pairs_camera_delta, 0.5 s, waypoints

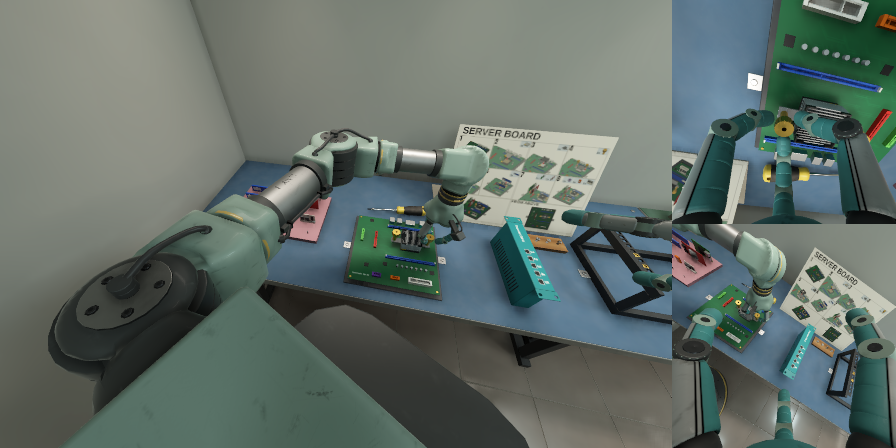R 367 -1 271, -6 -20 98, 99 8 7, 142, tips 0 -82 147, 71 41 147, -71 41 147. L 272 37 645, 0 67 74, -86 38 -34, 27, tips 0 22 146, 19 -11 147, -18 -11 146. Base. Head 38 48. Camera 575, 0 -66 -75

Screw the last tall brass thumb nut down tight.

R: position x=+0 y=+0 z=+0 rotation rx=+0.0 ry=+0.1 rz=+0.0 | L: position x=+1 y=-1 z=-1 rotation rx=-0.2 ry=-47.4 rz=-52.9 grip=-1 thumb thumb_x=+0 thumb_y=+0 thumb_z=+0 index index_x=+0 index_y=+0 index_z=+0 middle middle_x=+0 middle_y=-1 middle_z=+0 | base forward=+0 left=+0 turn_left=+0.0
